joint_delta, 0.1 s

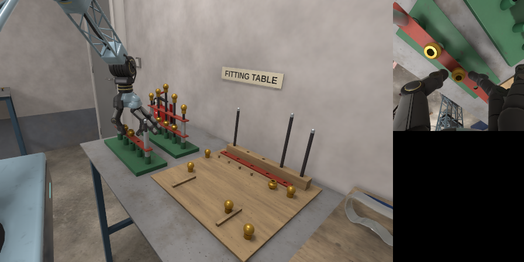R joints -72 48 -20 88 16 48 87, 460 636 115, 4 -3 -100, 77 -64 4, 45, tips 0 -36 176, 30 124 157, 0 33 178, -30 124 157. Torso joints 575. Camera 219 -256 466, 52 78 -36, 84 -54 4

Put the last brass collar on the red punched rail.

R499496499500499504501501t500500500i500501499m500500500r500500500
